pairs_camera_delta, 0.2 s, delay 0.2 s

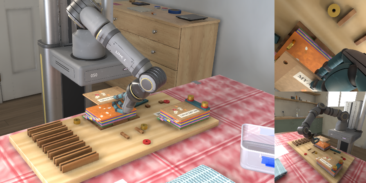R -72 27 1172, -63 -22 75, -9 97 21, 0, tips 12 34 104, 18 43 106, 5 45 105. Base. Camera 600, 4 -92 -39

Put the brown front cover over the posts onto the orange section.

position x=+10 y=+5 z=+11 rotation rx=-4.0 ry=-1.4 rz=+2.7 grip=+1 thumb thumb_x=+8 thumb_y=+32 thumb_z=-19 index index_x=-3 index_y=-23 index_z=-13 middle middle_x=-1 middle_y=-11 middle_z=-6 | base forward=+0 left=+0 turn_left=+0.0
